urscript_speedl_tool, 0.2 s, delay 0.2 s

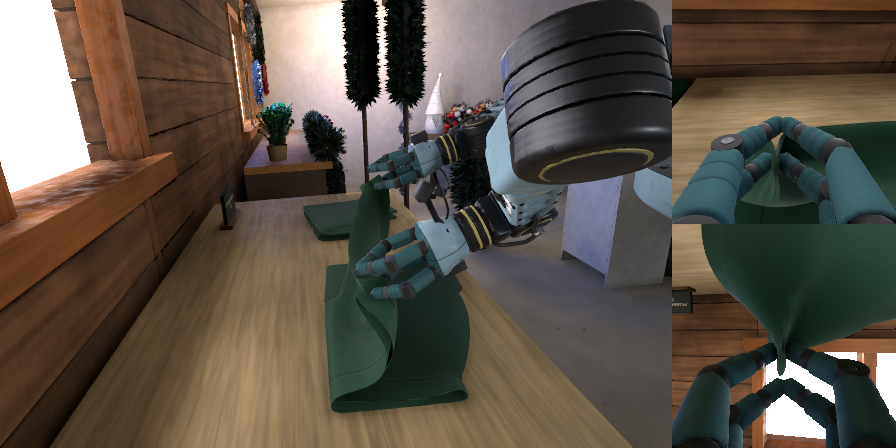R 71 183 852, -95 31 2, -2 1 -100, 1, tips 18 -10 128, 19 7 128, -19 5 127, -19 -5 127. L 34 255 535, -92 40 -1, -2 0 100, 0, tips 19 3 132, 19 -6 133, -19 -17 129, -19 1 129. Base. Camera 412, -2 31 95, 100 6 0

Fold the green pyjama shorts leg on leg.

speedl(in_tool([-0.001, 0.002, -0.007, 0.00, 0.00, 0.00]), a=5) # right
rq_move(255) # right
set_thumb([0.000, 0.000, 0.000]) # right
set_index([0.000, 0.000, 0.000]) # right
set_middle([0.000, 0.000, 0.000]) # right
set_ring([0.000, 0.000, 0.000]) # right
speedl(in_tool([0.001, -0.002, -0.006, 0.00, 0.00, 0.00]), a=5) # left
rq_move(255) # left
set_thumb([0.000, 0.000, 0.000]) # left
set_index([0.000, 0.000, 0.000]) # left
set_middle([0.000, 0.000, 0.000]) # left
set_ring([0.000, 0.000, 0.000]) # left
set_base([0.000, 0.000, 0.00])
